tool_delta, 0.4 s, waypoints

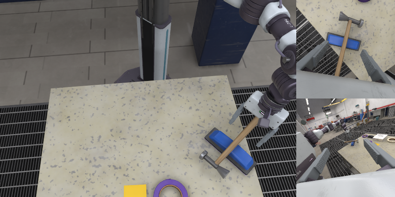R -379 474 699, 89 7 -46, -46 5 -88, 104. L 313 753 308, -24 94 -23, -69 0 73, 98. Camera 1893, -1 87 50, 100 1 0

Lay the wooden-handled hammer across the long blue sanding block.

R500501500 L500500492500500500506
